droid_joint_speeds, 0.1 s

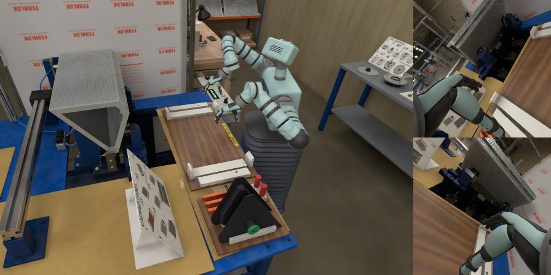R joints 122 43 -83 116 -128 100 -111, 405 12 1179, 0 0 -100, 100 0 0, 81, tips 13 -10 103, 18 89 104, 3 90 105. L joints 3 97 41 123 129 -108 73, 356 372 1228, 0 0 -100, -100 0 0, 81, tips 13 10 103, 18 -89 104, 3 -89 105. Torso joints 292. Base. Camera 529 1454 1984, -6 -78 -62, -100 3 5

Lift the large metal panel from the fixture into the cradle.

[0.00, 0.00, -0.01, 0.01, 0.01, 0.01, 0.00, 0.00, 0.000, 0.000, 0.000, 0.000, 0.000, 0.000, 0.000, 0.000, 0.000, 0.00, 0.02, 0.00, -0.01, 0.02, 0.01, 0.00, 0.00, 0.000, 0.000, 0.000, 0.000, 0.000, 0.000, 0.000, 0.000, 0.000, 0.000, 0.000, 0.000, 0.00]
